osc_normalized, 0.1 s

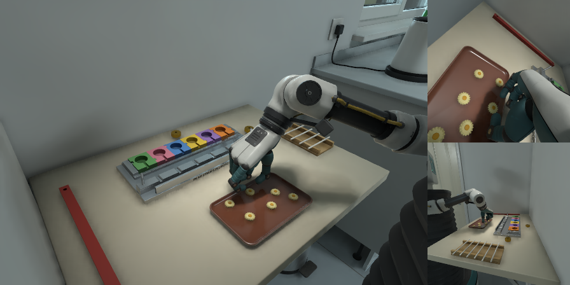R 391 -204 19, 0 0 -100, 69 72 0, 17, tips 17 24 107, 17 69 108, 6 44 74, -10 40 66, -21 39 59. Base. Camera 370 268 425, 18 -83 -53, -97 -23 2

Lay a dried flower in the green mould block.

[0.000, -0.004, -0.004, 0.000, 0.000, 0.000, 0.71, 0.000, 0.027, -0.001, -0.001, -0.026, -0.001, 0.000, 0.000, 0.000, 0.000, 0.000, 0.000, 0.000, 0.000, 0.000, 0.000, 0.000, 0.000]
